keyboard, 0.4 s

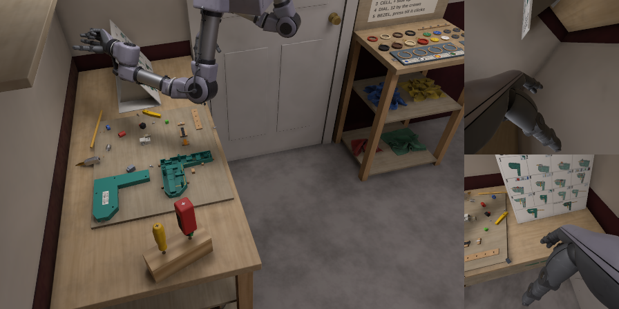R -138 797 1536, 18 82 -54, -88 39 29, 96, tips 15 -12 123, 26 105 124, 5 106 125, -16 106 122, -40 102 103. L -601 624 1321, -98 -19 -7, 9 -15 -98, 96, tips 15 12 123, 26 -105 124, 5 -106 125, -11 -40 67, -27 -37 60. Base. Camera 1846, -2 68 73, 100 4 0

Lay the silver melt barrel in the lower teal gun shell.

L> a6 f68 s78 i38 q15 l19
